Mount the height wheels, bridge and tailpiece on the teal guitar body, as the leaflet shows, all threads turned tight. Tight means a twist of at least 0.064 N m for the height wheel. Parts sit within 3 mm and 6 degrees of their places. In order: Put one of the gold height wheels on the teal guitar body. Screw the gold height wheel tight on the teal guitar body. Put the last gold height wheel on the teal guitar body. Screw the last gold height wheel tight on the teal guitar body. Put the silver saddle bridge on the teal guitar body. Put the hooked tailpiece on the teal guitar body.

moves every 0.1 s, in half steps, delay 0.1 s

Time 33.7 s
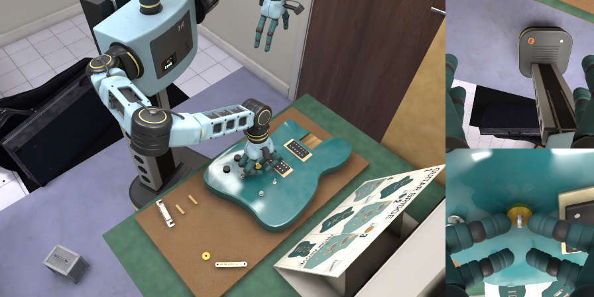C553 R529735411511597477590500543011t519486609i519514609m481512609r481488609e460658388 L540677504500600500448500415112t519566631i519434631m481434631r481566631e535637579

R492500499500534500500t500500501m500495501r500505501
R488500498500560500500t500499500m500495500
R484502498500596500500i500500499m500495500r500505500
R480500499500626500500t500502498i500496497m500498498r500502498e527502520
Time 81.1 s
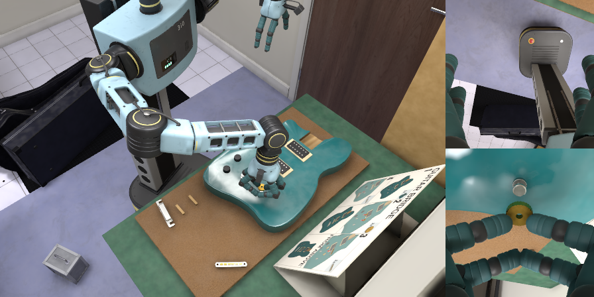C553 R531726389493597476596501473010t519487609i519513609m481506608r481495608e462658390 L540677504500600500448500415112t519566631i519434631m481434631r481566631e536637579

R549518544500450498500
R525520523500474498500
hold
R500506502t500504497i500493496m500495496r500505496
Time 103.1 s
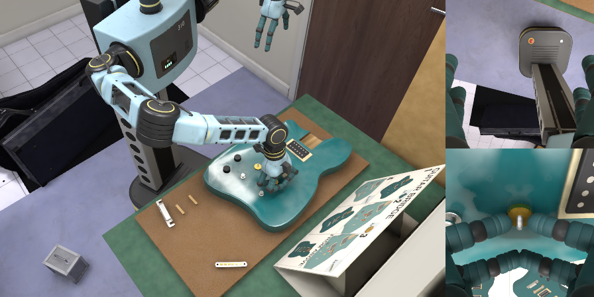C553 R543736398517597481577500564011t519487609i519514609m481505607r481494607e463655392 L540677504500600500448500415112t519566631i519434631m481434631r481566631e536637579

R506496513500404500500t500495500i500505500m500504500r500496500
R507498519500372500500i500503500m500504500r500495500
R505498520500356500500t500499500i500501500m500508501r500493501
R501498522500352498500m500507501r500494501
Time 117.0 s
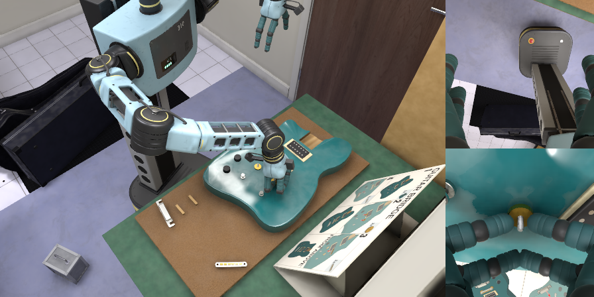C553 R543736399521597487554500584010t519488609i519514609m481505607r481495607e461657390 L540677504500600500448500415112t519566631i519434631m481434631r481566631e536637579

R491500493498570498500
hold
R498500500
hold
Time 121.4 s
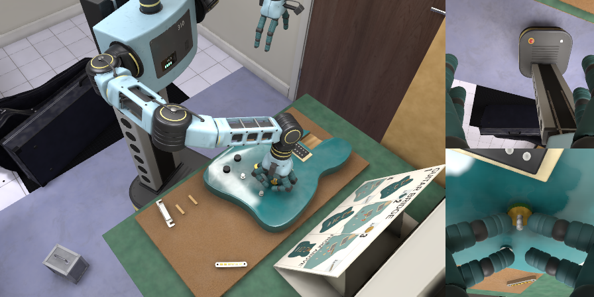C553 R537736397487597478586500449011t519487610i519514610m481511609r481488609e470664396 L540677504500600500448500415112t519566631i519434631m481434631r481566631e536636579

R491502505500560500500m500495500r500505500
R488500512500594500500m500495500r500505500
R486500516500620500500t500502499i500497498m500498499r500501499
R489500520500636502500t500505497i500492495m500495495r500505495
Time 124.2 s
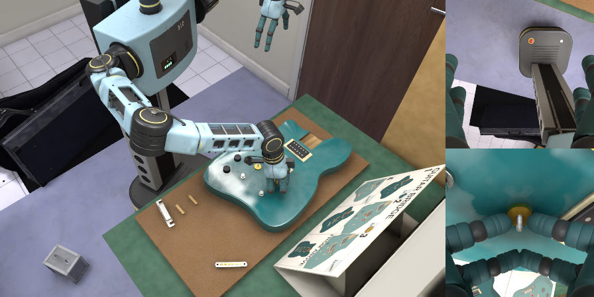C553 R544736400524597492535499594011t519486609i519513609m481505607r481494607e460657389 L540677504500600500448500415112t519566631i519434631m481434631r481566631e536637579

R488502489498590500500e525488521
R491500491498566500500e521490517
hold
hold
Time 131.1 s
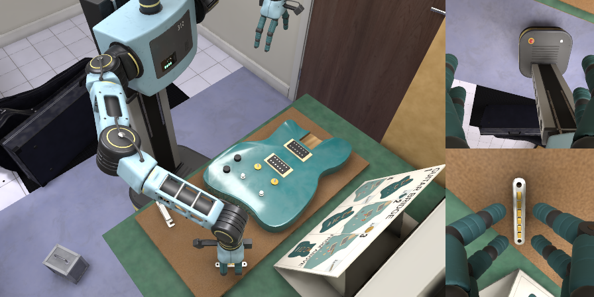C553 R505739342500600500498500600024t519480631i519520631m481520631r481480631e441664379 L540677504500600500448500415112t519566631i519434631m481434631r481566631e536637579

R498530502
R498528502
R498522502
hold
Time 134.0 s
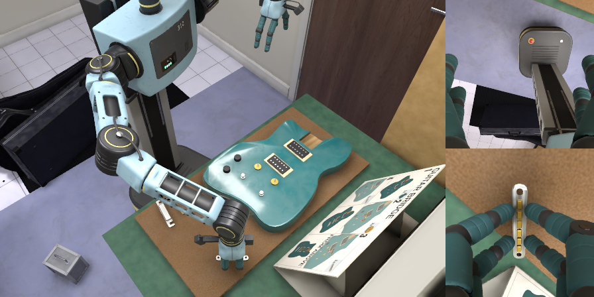C553 R507734346500600500498500600008t519488631i519512631m481512631r481487631e439660379 L540677504500600500448500415112t519566631i519434631m481434631r481566631e536637579

R540438601500518500500e509462507
R544458613502532500500e524466511
R547476623502546500500e532474514
R550490626502554500500
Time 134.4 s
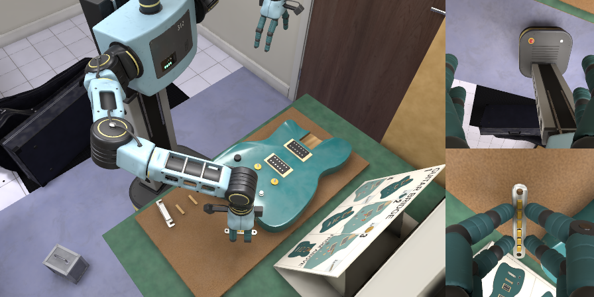C553 R514724362500600499510501600008t519488631i519512631m481512631r481487631e441654380 L540677504500600500448500415112t519566631i519434631m481434631r481566631e536637579

R551496630502558500500
R551500630502560500500
R551500630502560500500
R550500628502560500500
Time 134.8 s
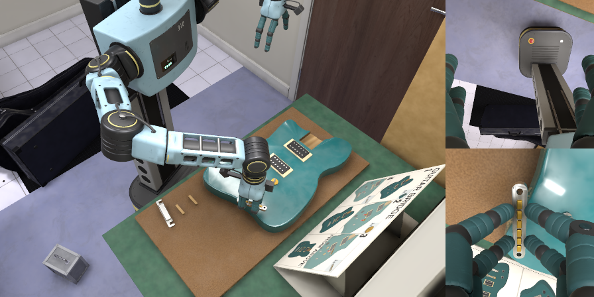C553 R523724383500600499541501591008t519488631i519512631m481512631r481487631e449652383 L540677504500600500448500415112t519566631i519434631m481434631r481566631e536637579

R548500625502558498500
R545500617502554498500
R536504596500544498500
R523512565500530500500
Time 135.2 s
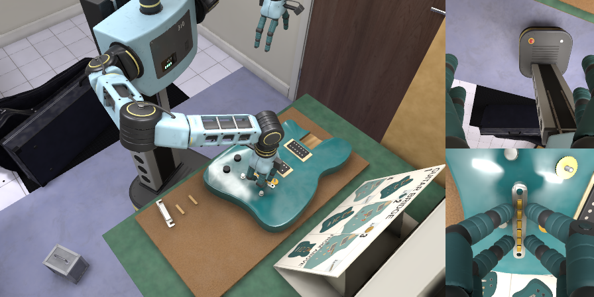C553 R531724402500600499568500573008t519488631i519512631m481512631r481487631e458651389 L540677504500600500448500415112t519566631i519434631m481434631r481566631e536637579

R511514537502518500500
hold
hold
R498500500
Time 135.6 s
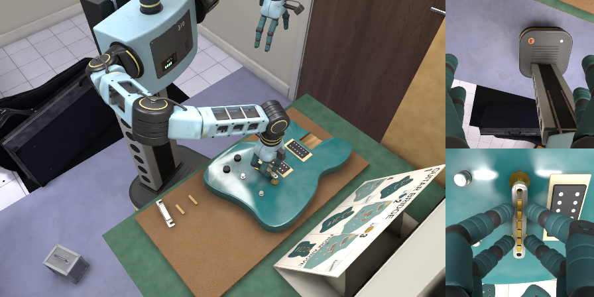C553 R533726409500600500576500565008t519488631i519512631m481512631r481487631e461652391 L540677504500600500448500415112t519566631i519434631m481434631r481566631e536637579

hold
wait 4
R496500499
hold
hold
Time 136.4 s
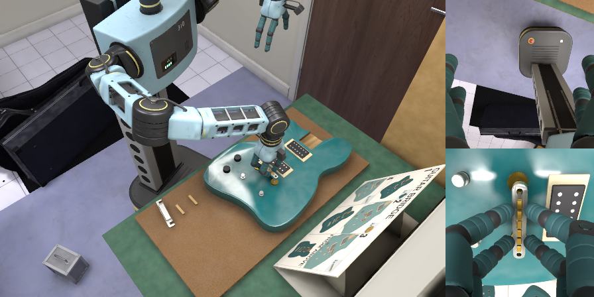C553 R533726409500600500576500565008t519488631i519512631m481512631r481487631e461652391 L540677504500600500448500415112t519566631i519434631m481434631r481566631e536637579

hold
R498500500496498501500
R498502500494496499500
R498506500
R498508500
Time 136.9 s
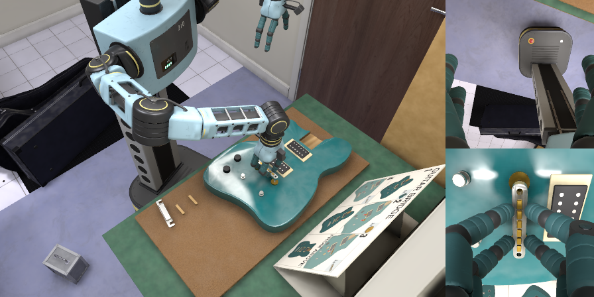C553 R533727409500600498575501566008t519488631i519512631m481512631r481487631e461652391 L540677504500600500448500415112t519566631i519434631m481434631r481566631e536637579

R496510501
R496510501
R498514498
R498516498
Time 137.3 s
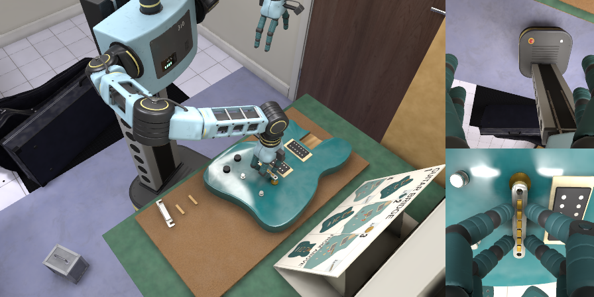C553 R533729409500600497574501567008t519488631i519512631m481512631r481487631e462652391 L540677504500600500448500415112t519566631i519434631m481434631r481566631e536637579

R498514500
R498512500
R498510500
hold
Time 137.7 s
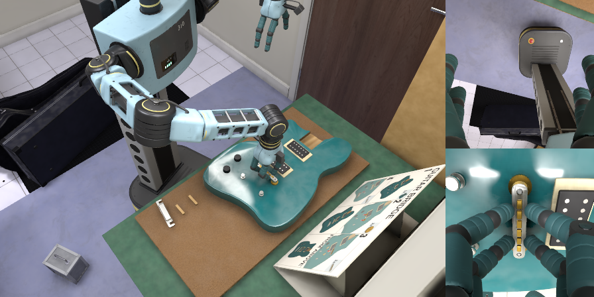C553 R533731409500600498575501567008t519488631i519512631m481512631r481487631e462653391 L540677504500600500448500415112t519566631i519434631m481434631r481566631e536637579

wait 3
Rt500505498i500492497m500492497r500508497
R498500498t500501500i500501500m500501500r500501500
R498498498t500498500i500502500m500502500r500498500
R498494500t500496500i500504500m500504500r500496500e503492504
R498484500t500491500i500508500m500509500r500491500
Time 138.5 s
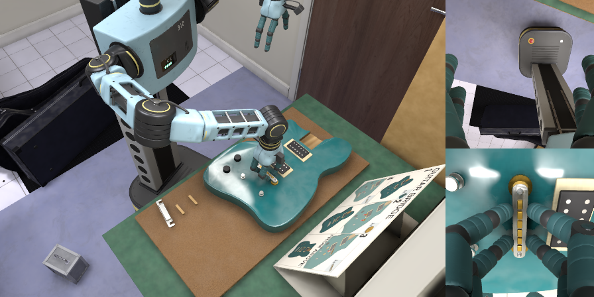C553 R533731409500600498575501567013t519486631i519515631m481514631r481485631e462653391 L540677504500600500448500415112t519566631i519434631m481434631r481566631e536637579

R498472500t500492500i500508500m500509500
R496464501t500495500i500506500m500506500r500495500
R490462499i500502500
R468464490500504500500
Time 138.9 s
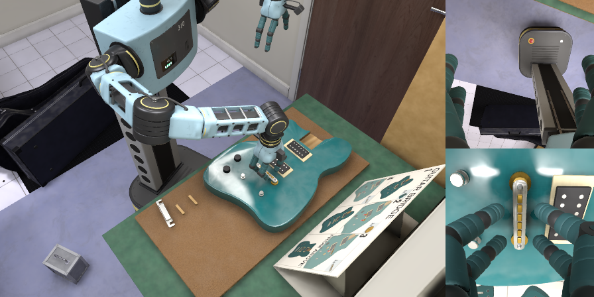C553 R533726409501600497575501567028t519478631i519522631m481522631r481478631e461650391 L540677504500600500448500415112t519566631i519434631m481434631r481566631e536637579

R441468480502506500500
R411480468502508502500
R388492461502510502500
R375502457502512502500
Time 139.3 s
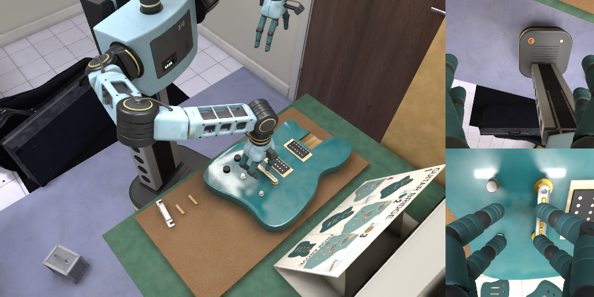C553 R522723404501600498577501564028t519478631i519522631m481522631r481478631e450648385 L540677504500600500448500415112t519566631i519434631m481434631r481566631e536637579

R371508455502512502500
R371510455502512502500
R371510457500512502500
R371510457500512502500
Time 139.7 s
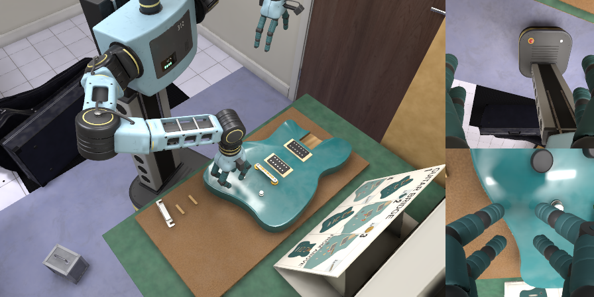C553 R501724397501600499581500558028t519478631i519522631m481522631r481478631e428650378 L540677504500600500448500415112t519566631i519434631m481434631r481566631e536637579

R371510457500512502500
R371512457503510504500
R371518457503510504500
R373528459501508504500
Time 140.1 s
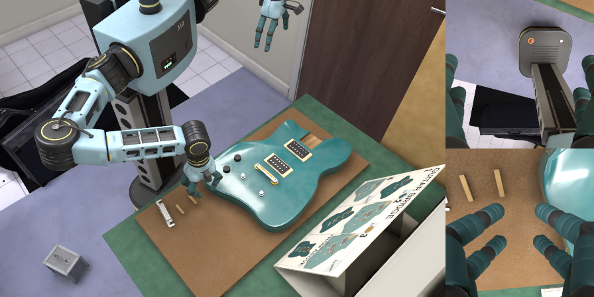C553 R480726390501600500585499553028t519478631i519522631m481522631r481478631e405658378 L540677504500600500448500415112t519566631i519434631m481434631r481566631e536637579

R379540460500506502500
R390550465
R403554469e410546549
R424546476e439528541
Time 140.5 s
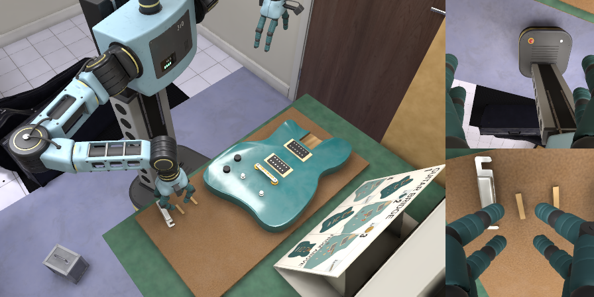C553 R462733384502600500586498551028t519478631i519522631m481522631r481478631e385670386 L540677504500600500448500415112t519566631i519434631m481434631r481566631e536637579

R445534483e460516530
R470518490
hold
hold
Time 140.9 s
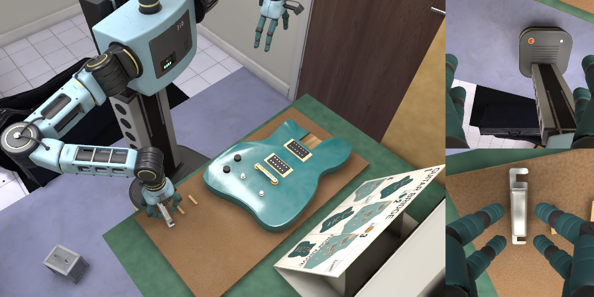C553 R455737381501600500586499551028t519478631i519522631m481522631r481478631e380672390 L540677504500600500448500415112t519566631i519434631m481434631r481566631e536637579

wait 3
R498498502
hold
hold
R501508504
R501518504500502502500
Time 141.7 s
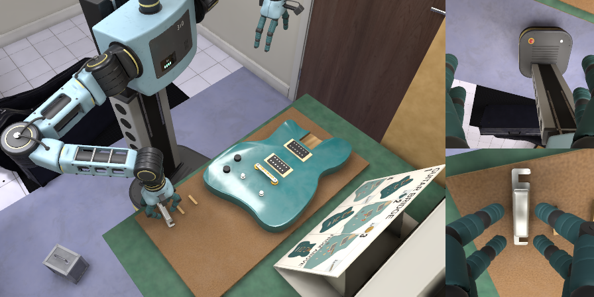C553 R455737381500600500586500551028t519478631i519522631m481522631r481478631e380672390 L540677504500600500448500415112t519566631i519434631m481434631r481566631e536637579

R501528504
R501532504
R501528504
R498522502
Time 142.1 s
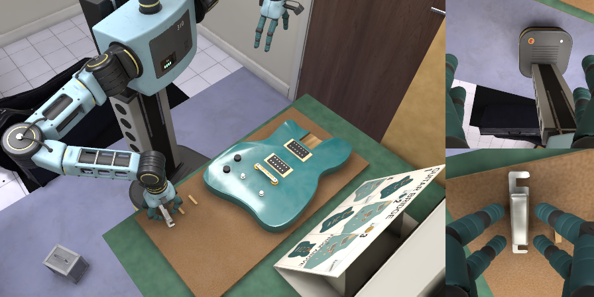C553 R456742382499600500586501550028t519478631i519522631m481522631r481478631e382671389 L540677504500600500448500415112t519566631i519434631m481434631r481566631e536637579

R498512502
hold
hold
hold
Rt500504500i500495500m500495500r500505500
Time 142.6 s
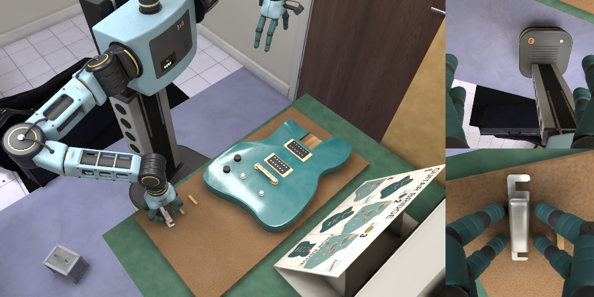C553 R456744382499600500586501550028t519478631i519522631m481522631r481478631e382671388 L540677504500600500448500415112t519566631i519434631m481434631r481566631e536637579

hold
Rt500504500i500495500m500495500
Rt500504500i500495500m500495500r500505500
Rt500504500i500495500m500495500r500505500
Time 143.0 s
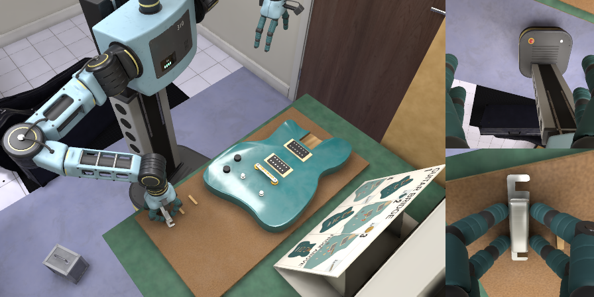C553 R456744382499600500586501550018t519483631i519517631m481517631r481483631e382671388 L540677504500600500448500415112t519566631i519434631m481434631r481566631e536637579

Rt500504500i500495500m500495500
Rt500503499i500494498m500494498r500505498
Rt500509496i500484493m500485493r500515494
Rt500515493i500476487m500476487r500524488
Rt500516493i500475487m500475487r500525487
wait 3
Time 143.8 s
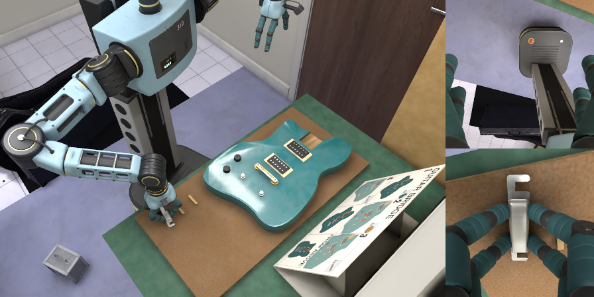C553 R456744382499600500586501550013t519485630i519514631m481514631r481485631e382671388 L540677504500600500448500415112t519566631i519434631m481434631r481566631e536637579

R498488502
R500476502
R506458503
R517442506
R544430512
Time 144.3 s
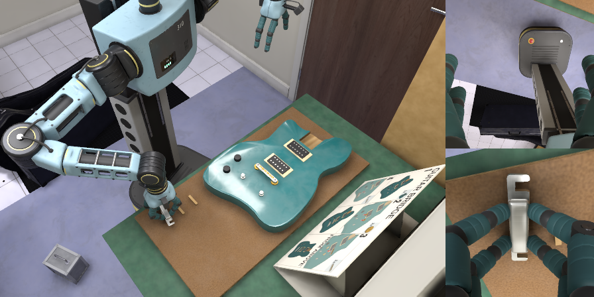C553 R456740382500600500586500550013t519485630i519514631m481514631r481485631e382671389 L540677504500600500448500415112t519566631i519434631m481434631r481566631e536637579

R571424518
R596428523500498500500
R611436527500496500500
R621454530500492498500
